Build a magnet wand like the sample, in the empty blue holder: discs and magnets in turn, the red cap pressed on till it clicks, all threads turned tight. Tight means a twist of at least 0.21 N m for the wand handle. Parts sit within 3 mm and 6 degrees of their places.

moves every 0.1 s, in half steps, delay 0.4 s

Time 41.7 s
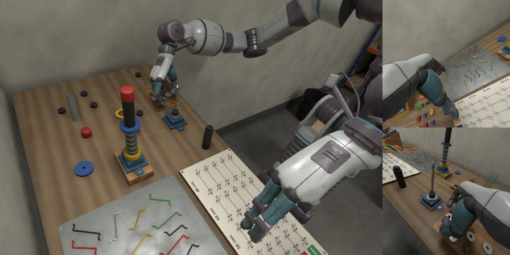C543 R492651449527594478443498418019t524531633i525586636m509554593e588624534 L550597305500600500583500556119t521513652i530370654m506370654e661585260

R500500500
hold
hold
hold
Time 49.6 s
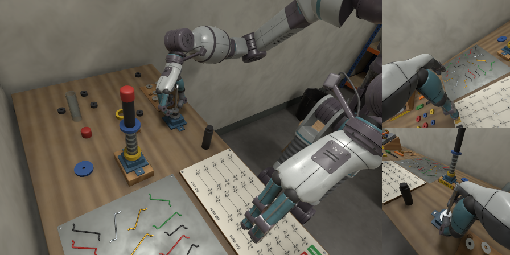C543 R500648424527593476440496420019t524531633i525585635m509555592e585628528 L550597305500600500583500556119t521513652i530370654m506370654e661585260

R388510519502512501500
R387510517502514501500
R386510519502514501500
R386510520504514501500
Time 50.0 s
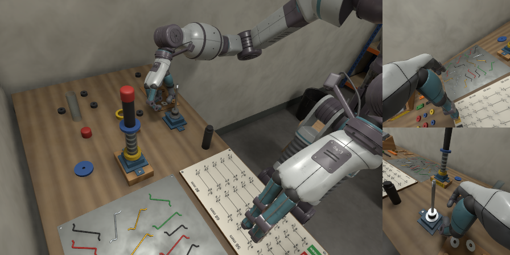C543 R490648429527593475439496421019t524531633i525585635m509555592e579625527 L550597305500600500583500556119t521513652i530370654m506370654e661585260

R386512519504514501500
R386512519504514501500
R386512519501514502500
R384510518503514503500
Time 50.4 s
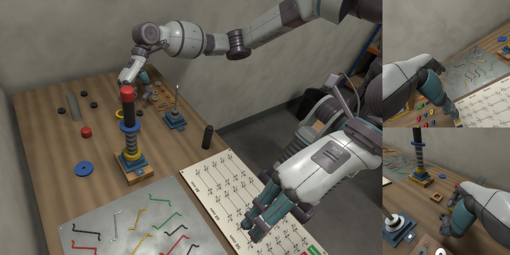C543 R463650434525593474431498428019t524531633i525585635m509555592e565623521 L550597305500600500583500556119t521513652i530370654m506370654e661585261

R395510517503514503500
R411508513503512503500
R439508507
R472502502501504502500
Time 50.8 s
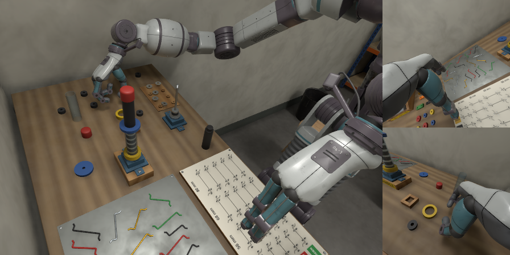C543 R439653438523593473425500434019t524531633i525585635m509555592e550619513 L550597305500600500583500556119t521513652i530370654m506370654e661585261

hold
R502502501
hold
hold
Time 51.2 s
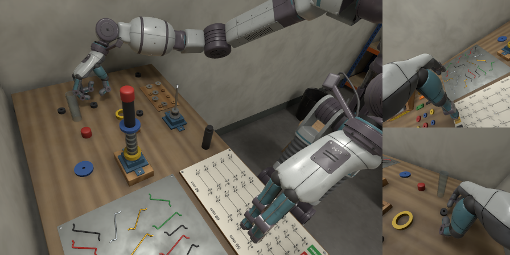C543 R422654441521594473421500439019t524531633i525585635m509555592e538614504 L550597305500600500583500556119t521513652i530370654m506370654e661585261

hold
hold
hold
R500508485
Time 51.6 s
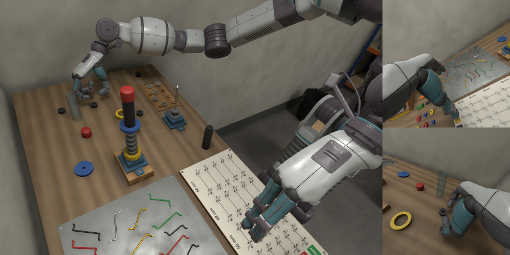C543 R422654441520594473420500440019t524531633i525585635m509555592e538614504 L550597305500600500583500556119t521513652i530370654m506370654e661585261

R498518470
R498526472
R498526485
R500524494
R501522498
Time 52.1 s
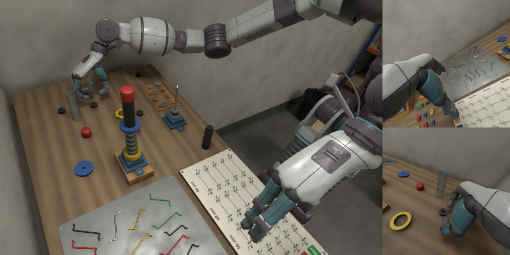C543 R422655440520594473420500440019t524531633i525585635m509555592e538614503 L550597305500600500583500556119t521513652i530370654m506370654e661585261

R500514500
hold
R500502500
hold
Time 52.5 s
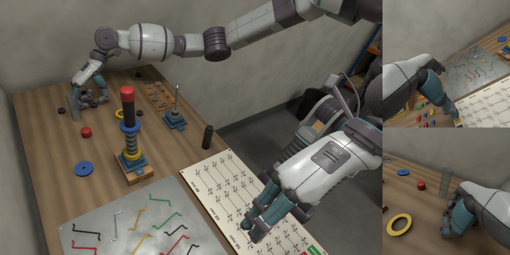C543 R422660436521594473420500440019t524531633i525585635m509555592e538616500 L550597305500600500583500556119t521513652i530370654m506370654e661585261

Rt500502500i500498500
Rt500505500i501495500
hold
Ri501495500
Ri500495500
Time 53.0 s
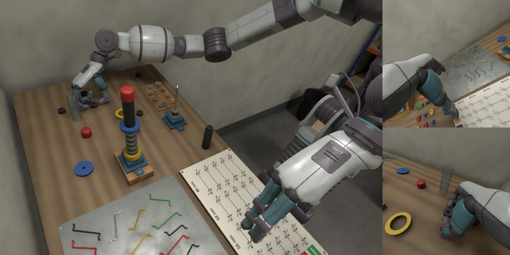C543 R422662436520594473420500440019t524531633i525585635m509555592e538616499 L550597305500600500583500556119t521513652i530370654m506370654e661585261

Rt499502500i500495500
Rt500498500i500499500
Rt500500499i500499499
Rt500503499i501497498m500500496
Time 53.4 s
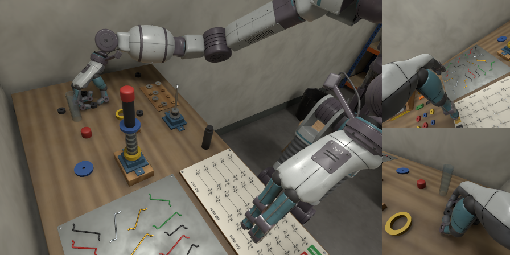C543 R422662436521594473420500440012t525535633i526580635m509555592e538616499 L550597305500600500583500556119t521513652i530370654m506370654e661585261

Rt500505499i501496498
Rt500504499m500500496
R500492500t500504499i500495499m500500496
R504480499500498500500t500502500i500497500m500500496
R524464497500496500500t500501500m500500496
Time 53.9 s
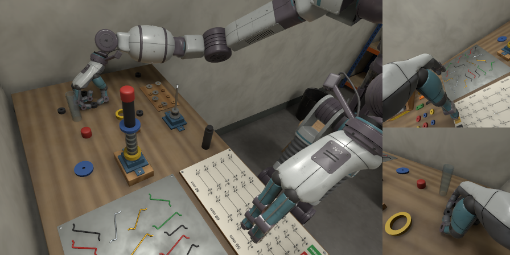C543 R422662436521594473420500440010t525535632i527577635m509555590e538616499 L550597305500600500583500556119t521513652i530370654m506370654e661585261

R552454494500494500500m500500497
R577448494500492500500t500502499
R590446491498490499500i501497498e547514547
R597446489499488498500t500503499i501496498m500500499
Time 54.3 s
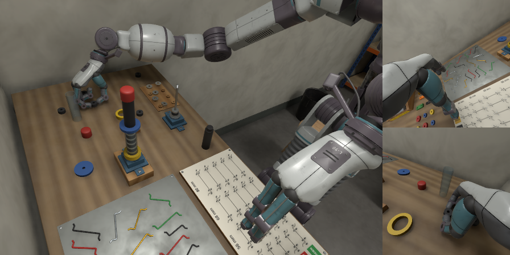C543 R423659436521594473421500439010t525536633i526577636m509555585e538616500 L550597305500600500583500556119t521513652i530370654m506370654e661585261

R598448487499488498500m500501498
R597446489499488498500t500504498i500495498m500501497
R597448489499488498500t500505498
R597446489499490498500i501495498
